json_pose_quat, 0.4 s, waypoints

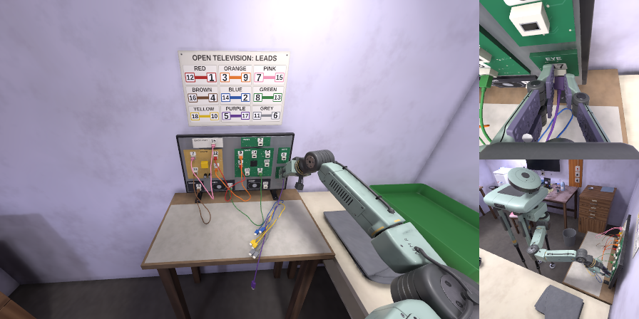R 879 -250 155, 72 17 -67, 4 -98 -21, 13. Base. Head -3 27. Camera 247 -5 563, 89 -5 -45, -5 -100 0
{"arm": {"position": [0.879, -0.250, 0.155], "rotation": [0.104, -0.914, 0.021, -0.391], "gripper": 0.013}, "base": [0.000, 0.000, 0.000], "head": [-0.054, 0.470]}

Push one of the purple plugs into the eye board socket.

{"arm": {"gripper": 0.028}}
